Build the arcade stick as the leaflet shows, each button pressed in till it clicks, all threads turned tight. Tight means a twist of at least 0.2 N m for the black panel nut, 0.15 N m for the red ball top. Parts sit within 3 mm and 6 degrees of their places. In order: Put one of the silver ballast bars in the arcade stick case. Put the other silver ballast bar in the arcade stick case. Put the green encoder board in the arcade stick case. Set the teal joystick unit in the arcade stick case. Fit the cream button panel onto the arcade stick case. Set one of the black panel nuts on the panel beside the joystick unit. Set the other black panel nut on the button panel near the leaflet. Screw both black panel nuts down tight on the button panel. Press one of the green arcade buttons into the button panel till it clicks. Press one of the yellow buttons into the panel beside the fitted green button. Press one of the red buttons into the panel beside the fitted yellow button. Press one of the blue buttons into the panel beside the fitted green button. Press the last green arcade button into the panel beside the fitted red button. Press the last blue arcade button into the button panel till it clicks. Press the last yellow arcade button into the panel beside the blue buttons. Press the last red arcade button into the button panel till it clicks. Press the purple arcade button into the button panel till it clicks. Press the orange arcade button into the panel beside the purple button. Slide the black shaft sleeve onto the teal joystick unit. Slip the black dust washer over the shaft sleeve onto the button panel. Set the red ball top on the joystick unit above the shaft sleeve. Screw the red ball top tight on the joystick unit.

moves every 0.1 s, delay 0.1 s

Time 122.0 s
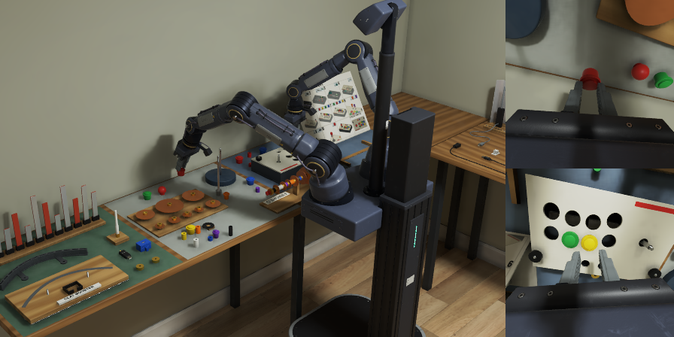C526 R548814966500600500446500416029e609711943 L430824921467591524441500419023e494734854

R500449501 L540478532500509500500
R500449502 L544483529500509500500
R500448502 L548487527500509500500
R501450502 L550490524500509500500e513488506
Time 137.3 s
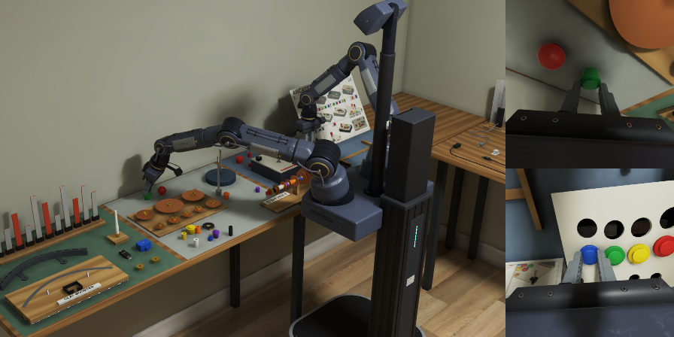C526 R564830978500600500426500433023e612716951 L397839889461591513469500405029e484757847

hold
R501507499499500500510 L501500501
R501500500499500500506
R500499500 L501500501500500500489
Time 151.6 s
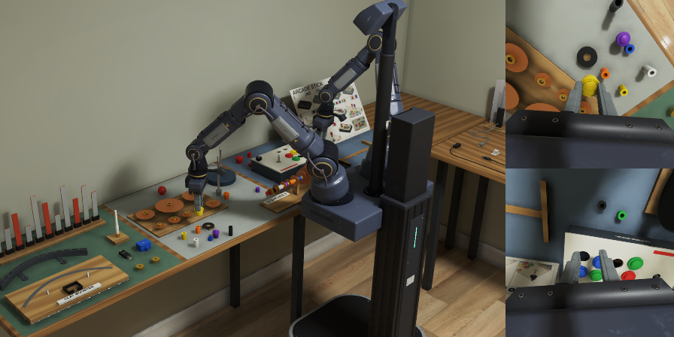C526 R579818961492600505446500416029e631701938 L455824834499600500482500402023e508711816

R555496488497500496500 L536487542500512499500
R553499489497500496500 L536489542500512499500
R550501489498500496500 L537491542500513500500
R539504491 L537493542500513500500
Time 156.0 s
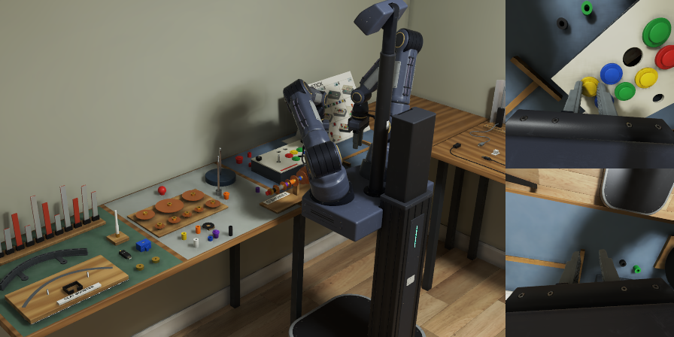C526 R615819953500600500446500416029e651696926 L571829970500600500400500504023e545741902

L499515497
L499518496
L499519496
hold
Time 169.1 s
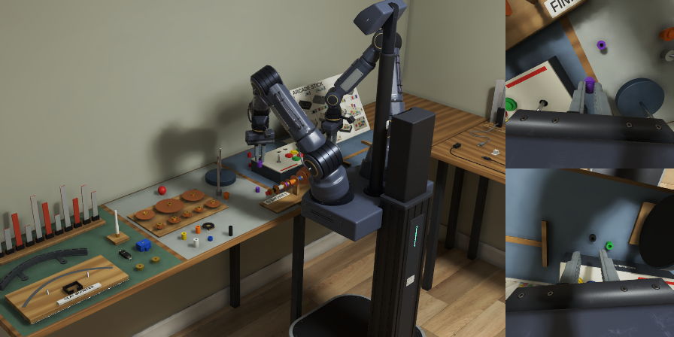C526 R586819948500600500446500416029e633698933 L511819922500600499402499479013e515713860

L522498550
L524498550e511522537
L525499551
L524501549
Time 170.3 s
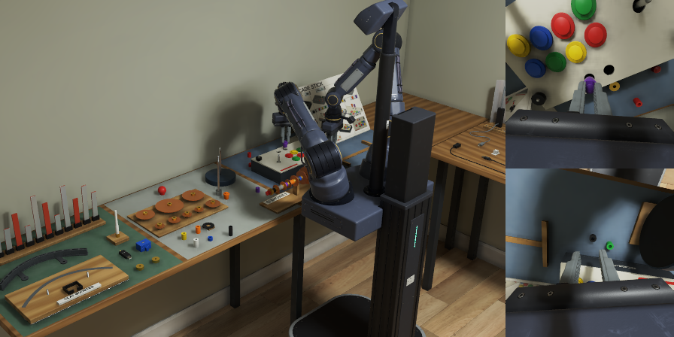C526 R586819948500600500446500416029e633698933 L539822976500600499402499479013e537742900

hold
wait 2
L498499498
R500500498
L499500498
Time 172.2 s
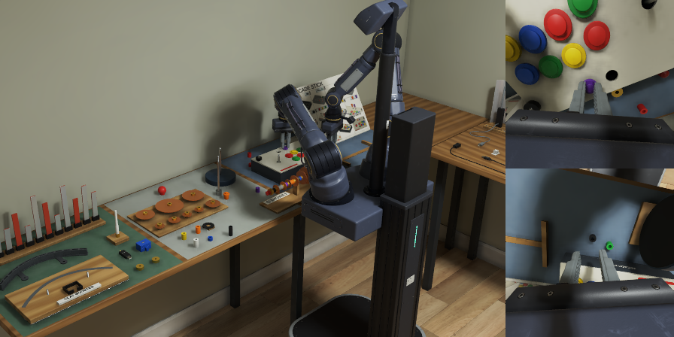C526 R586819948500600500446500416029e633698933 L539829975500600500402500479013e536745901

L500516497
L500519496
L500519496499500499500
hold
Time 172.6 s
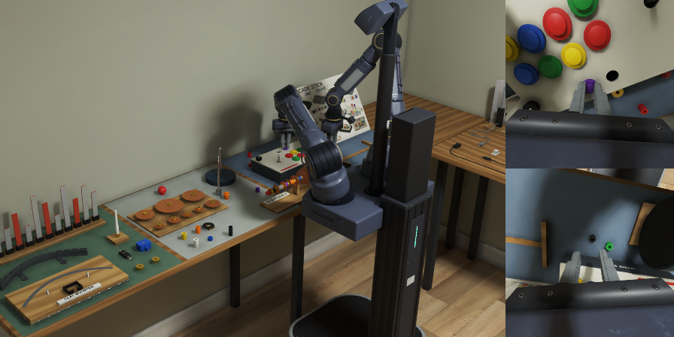C526 R586819947500600500446500416029e632698933 L539830976500600501402500478013e536745901

hold
L500512496499500500510
L500505497499500500506
L500501498
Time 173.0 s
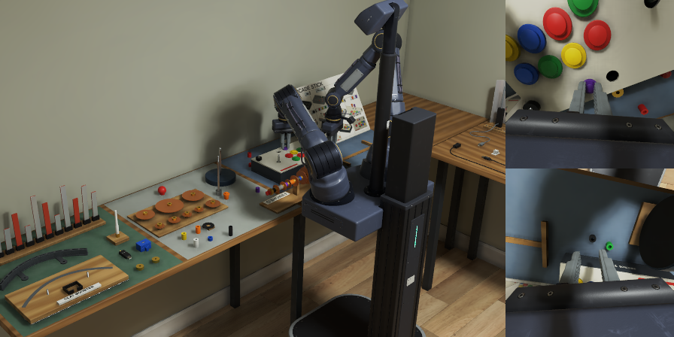C526 R586819948500600500446500416029e633699933 L539830976500600501402500478013e536745901

L500497497
L498488493
L496478487500500500510
L492476473
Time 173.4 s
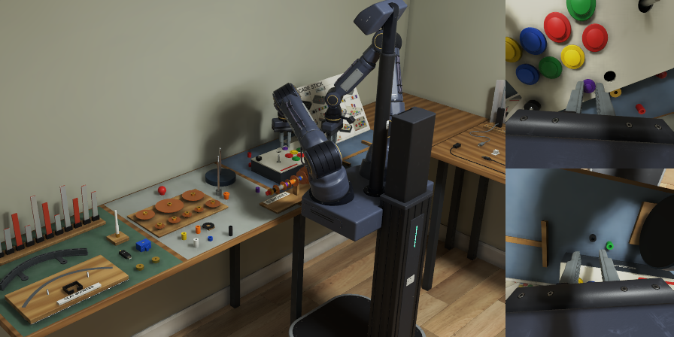C526 R586819948500600500446500416029e633698933 L539827974500600500402500478019e535743900

L487480460e478465470
L483484451e475464464
L484489450
L482492448
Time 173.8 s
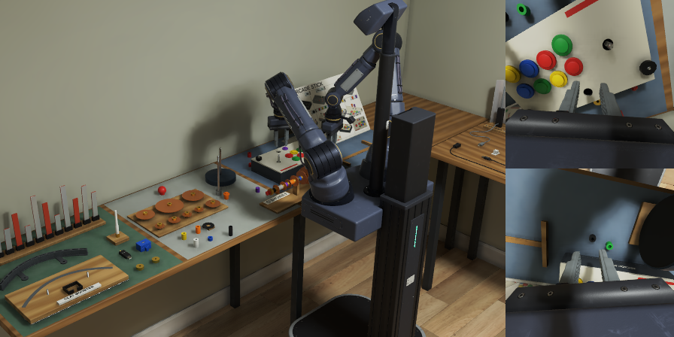C526 R586819947500600500446500416029e633698933 L533819957500600501402500478032e528729888

R499498498 L482494448
R491491494 L482495447
R481483489501500501490 L482497447
R469483482501500502500 L482498448
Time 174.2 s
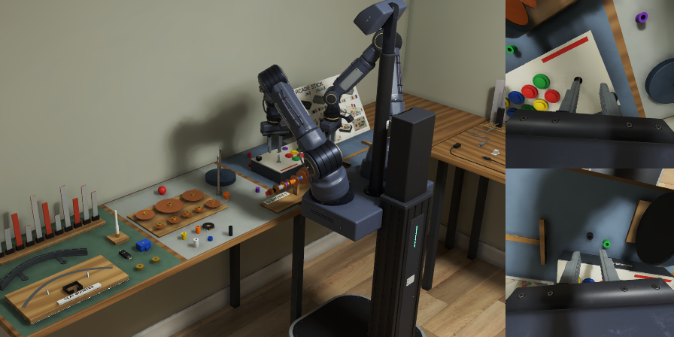C526 R583816946500600501446500416029e633698932 L525817935500600501402500478032e521716871

R458486476501500502500 L482498448
R452490473502500503500 L481499448
R451493473502500503500 L482500448
R451495473502500503500 L482501449
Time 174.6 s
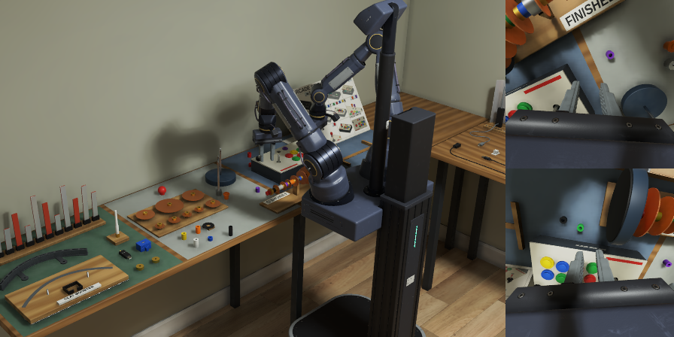C526 R565811936496600503446501416019e625698930 L516816912500600501402500478032e518708854

R450496472502500504500 L482501448
R452498472502500504500e465509493 L482502449
R452499473502500504500e464511492 L482502449
R451501474502500504500e463512487 L482503449
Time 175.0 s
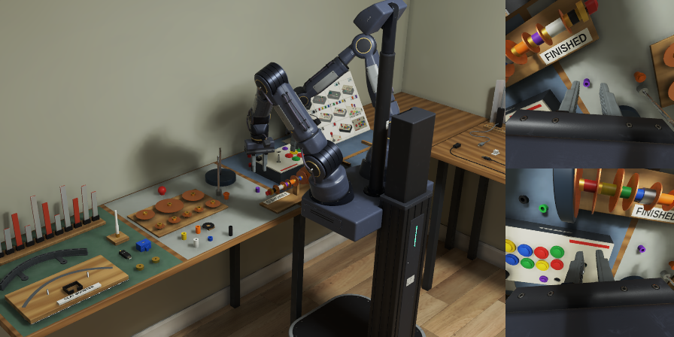C526 R543809924492599506446501416019e610700926 L508817890500600501402500478032e518703837

R451502473502500504500 L482503449
R452502473502500504500 L483503449
R452503474502500504500 L483503449
R452505474502500504500 L483504450
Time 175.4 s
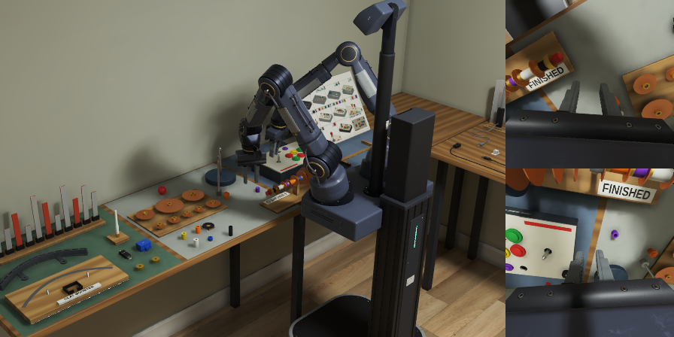C526 R521810913487599509446501416019e594706919 L500819868500600501402500478032e521701823

R453506474501500504500 L483505451
R453508474501500504500 L483506449
R453510474502500503500 L483506448
R453512474502500503500 L483506449
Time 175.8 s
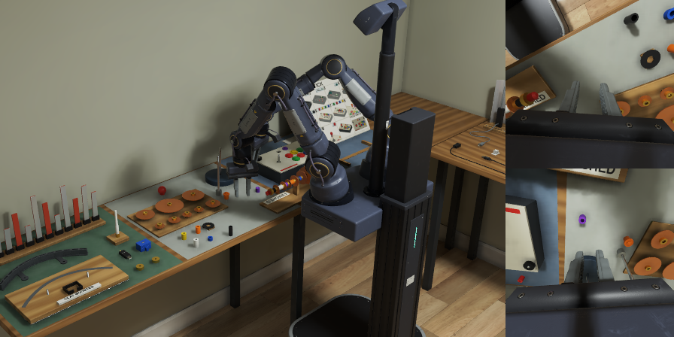C526 R500814902482598512446500416019e579716910 L492822846500600501402501478032e525699814

R454516475502500504500 L484507450
R458523477502500504500 L485509452
R465528481501500503500 L487511456
R478528489501500502500 L491512469
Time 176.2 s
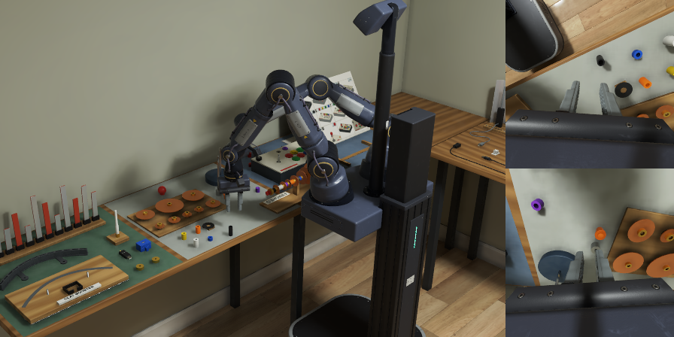C526 R479824890479597515446501416019e562737897 L483826822500600501402501478032e524701808

R490524495501500502500 L496513482
R498512499 L500507493
hold
L502499500
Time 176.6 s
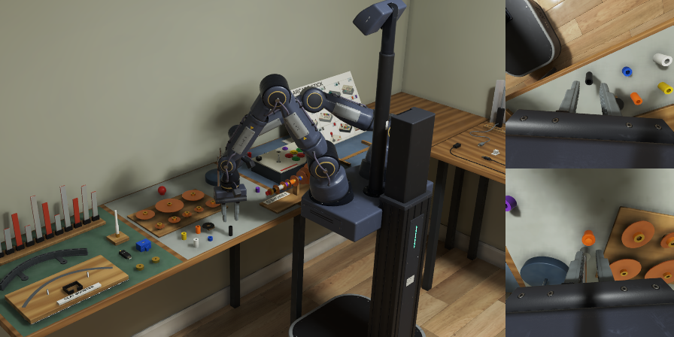C526 R476831889477596516445501416019e560743895 L482830818500600500402500479032e521703807

hold
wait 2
R502499501 L502499501
R503499502 L502499502
hold
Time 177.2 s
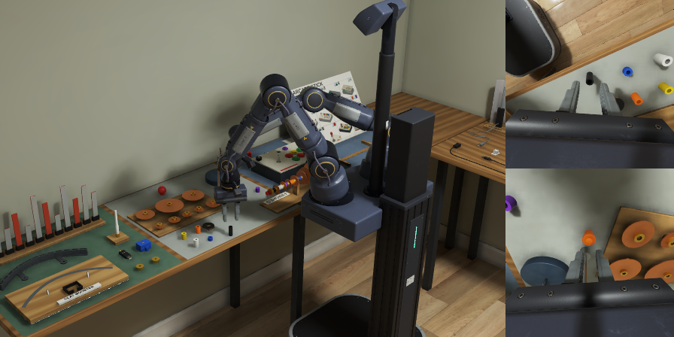C526 R476831889477596515446500416019e560743895 L482830818500600500402500478032e521703808

hold
hold
R501509499 L501508501
R500519498499500500500 L501517501
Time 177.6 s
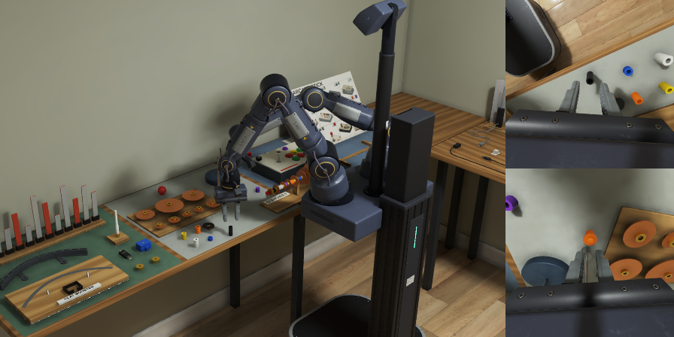C526 R476831889477596515446500416019e560742895 L482830818500600500402500478032e521703808

R500522499 L500521501
R501516499 L500519501
R502509500 L502517500
L502514500e488511499
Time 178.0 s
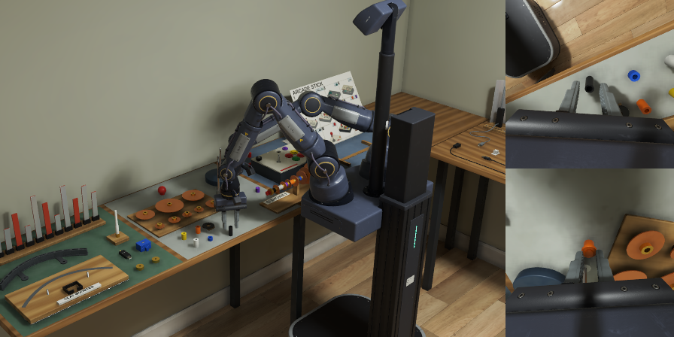C526 R476839889477596515446500416019e558747895 L482839819500600500402500478032e513708809

L501508500e492507499
Le497503499
L501499500
hold
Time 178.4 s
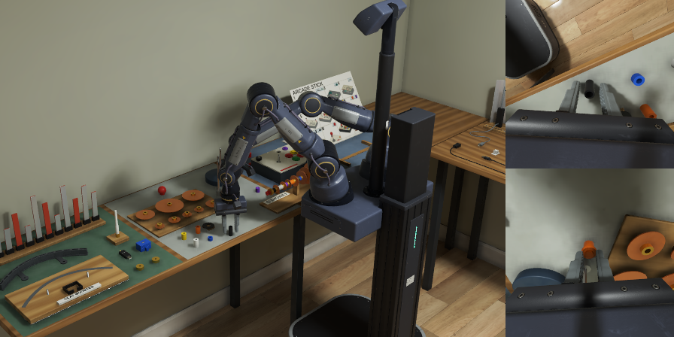C526 R476839889477596515446500416019e558747895 L482842819500600500402500478032e510711808

hold
L501499500500500501479
hold
hold
hold
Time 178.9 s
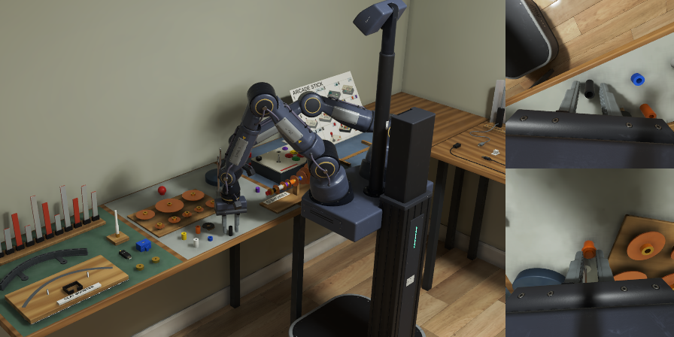C526 R476839889477596515446500416019e558747895 L482842819499600500402500479032e510711809

hold
hold
hold
hold
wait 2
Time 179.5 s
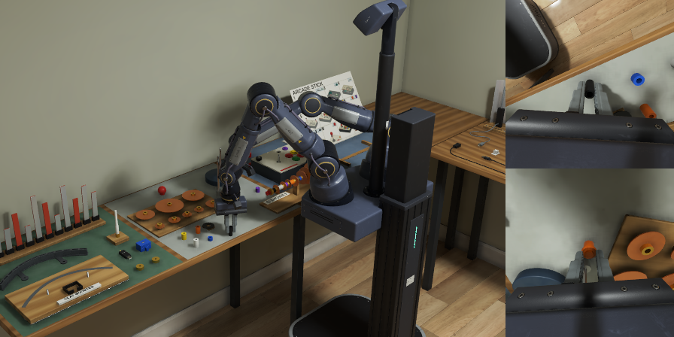C526 R476839889477596515446500416019e558747895 L482842819500600500402500478014e510711809

R501499499
R501499499500500500490
R501498499
hold
hold
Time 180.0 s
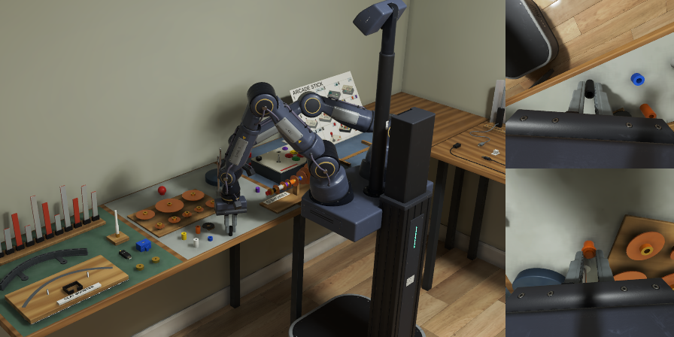C526 R476839888477596515446500416018e558748895 L482842819500600500402500478014e510711809

hold
hold
R502497500500500500497
R503487500500500500497
R506476502500500501497
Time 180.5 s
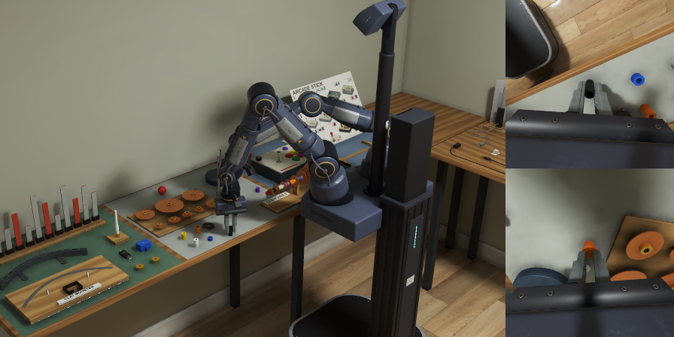C526 R476838888477596515446500416012e558747895 L482842819500600500402500478014e510711809

R517469509500500501505
R528469518e519460519
R533475527500500499500 L502499500
R535481534
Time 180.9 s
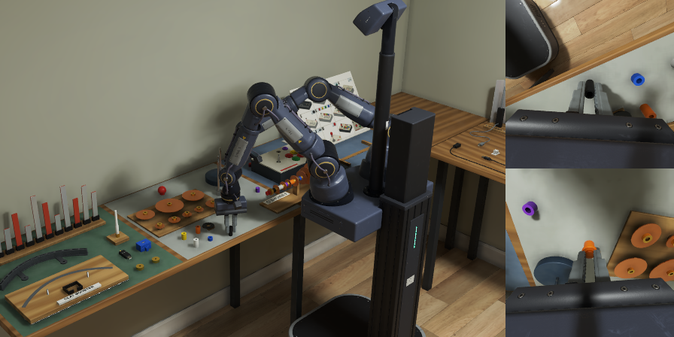C526 R484826894476596515446499416012e564734899 L482842819500600500402500478014e510711809

R534486537
R534489540
R532492541
R531493542
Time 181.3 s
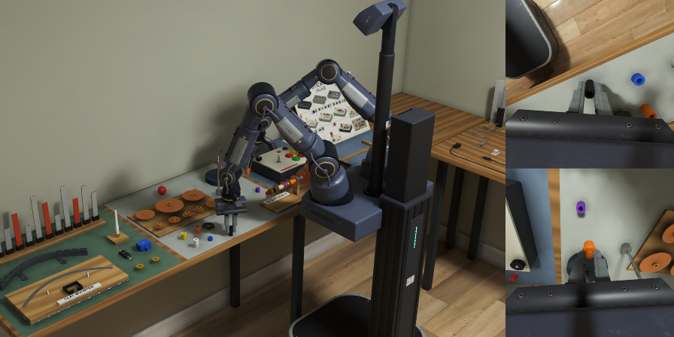C526 R499821910477596515446500416012e575720910 L482842819500600500402500478014e510711808

R530494542
R529495543
R528496544
R527497544
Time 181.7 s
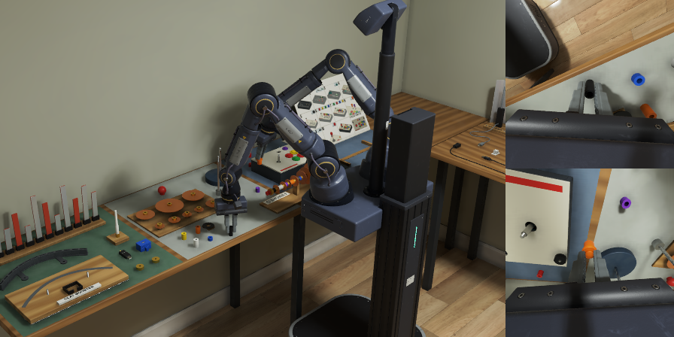C526 R511819929477596514446500416012e585714921 L482842819500600500402500478014e510711808

R526498544
R526499545
R526500547
R524501546
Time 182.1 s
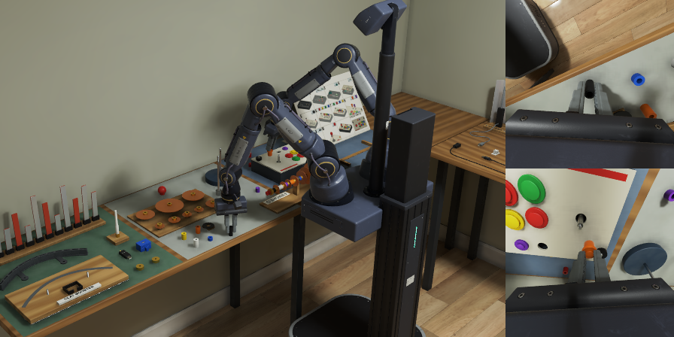C526 R522818949477596514446500416012e595712932 L482842819500600500402500478014e510711808

R521502544e518506526
R518503540
R511507528
R505510515
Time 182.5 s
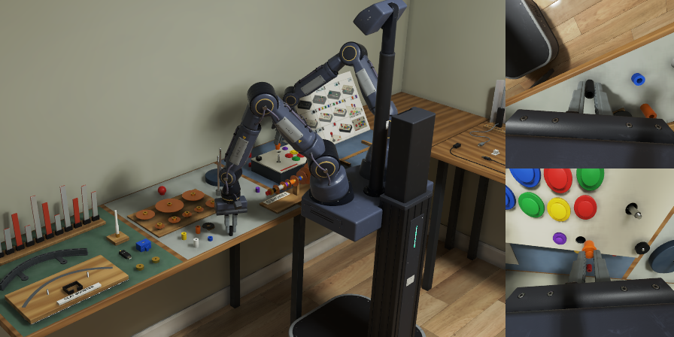C526 R530820967477596514446500416012e603714942 L482842819500600500402500478014e510711808

R502507506
hold
hold
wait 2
R502501499
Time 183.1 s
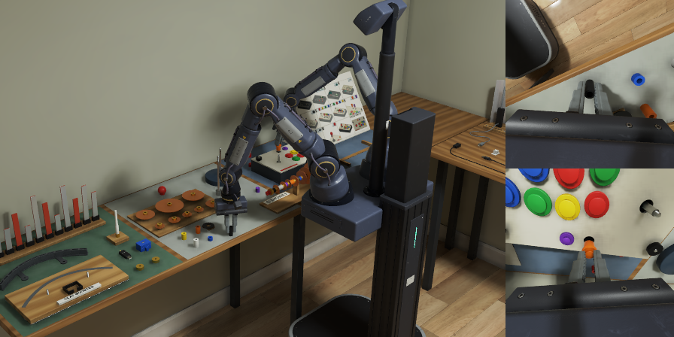C526 R531822969477596515446500416012e603716945 L482842819500600500402500478014e510711808

R502503499
R502505499
R502507499
R501508500
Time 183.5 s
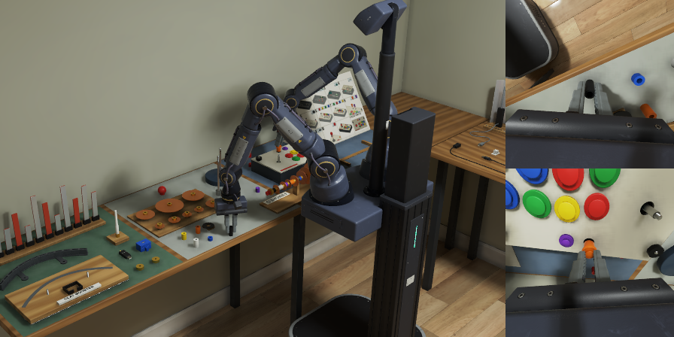C526 R531824969477596515446500416012e602716945 L482842819500600500402500478014e510711808

R501509500
R501509500501500501500
R501509500
R502510499
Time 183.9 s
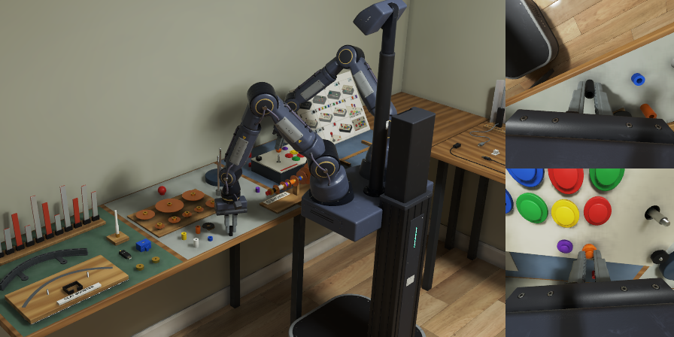C526 R531828969477596515446500416012e600718945 L482842819500600500402500478014e510711808

R502512499
R503516498
R503517498
R503518498
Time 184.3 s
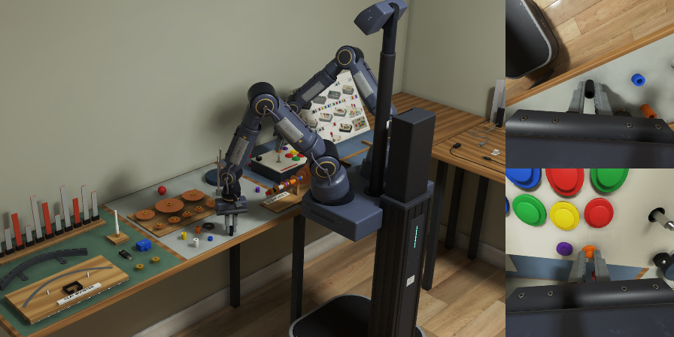C526 R531829969475595517446500416012e599718945 L483842818499600500402500478014e510711809

hold
hold
R503511498498500498510 L501486503
R502505499498500498507 L503472508
R502501499 L508464520
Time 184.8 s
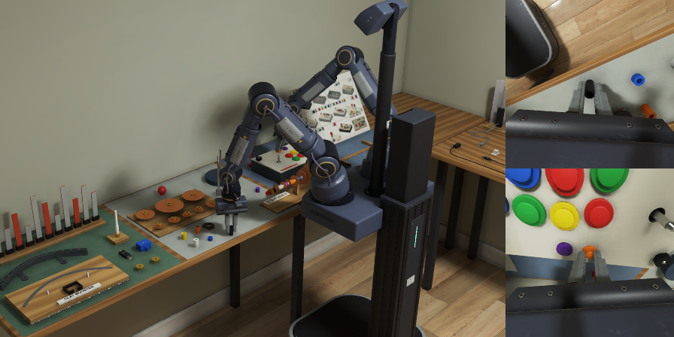C526 R531829969475595517446501416012e599718945 L482840819499600500402500478014e512710808

R501497499 L513464532
R501487499498499499500 L518469542
R504474501498499498500 L520476546
R511465504498500496500 L521482548500500499500
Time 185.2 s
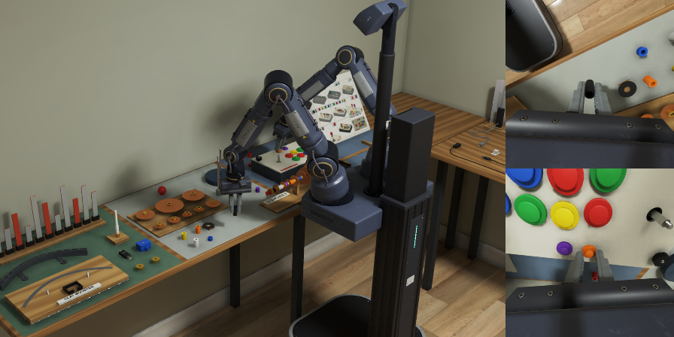C526 R531827969477596514446500416019e601718945 L487826832499600500402499478014e524701811

R518461509497501495500 L521486549
R526464515496500494500 L521488551
R534470520495500493500 L521490552
R540478523495500492500 L521492552
